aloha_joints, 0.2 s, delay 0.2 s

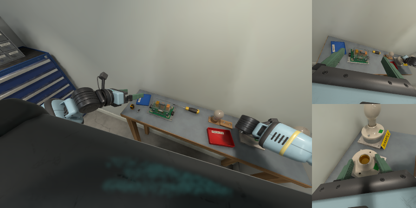R joints 69 48 -93 87 -158 88 117, 515 -460 88, 36 -72 -60, -88 -47 3, 64. L joints 8 56 -8 140 38 -52 -136, 419 246 281, 80 -39 -44, -30 -91 27, 110. Torso joints 520. Base. Camera 82 22 641, 63 19 -75, 29 -96 0
[0.147, 0.983, -0.147, 2.448, 0.659, -0.914, -2.376, 1.00, 1.213, 0.839, -1.629, 1.514, -2.762, 1.534, 2.036, 0.58, 0.520, 0.000, 0.000, 0.000]

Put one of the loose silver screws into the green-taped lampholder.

[0.147, 0.982, -0.149, 2.446, 0.659, -0.913, -2.377, 1.00, 1.338, 0.854, -1.645, 1.532, -2.472, 1.469, 1.458, 0.58, 0.520, 0.000, 0.000, 0.000]
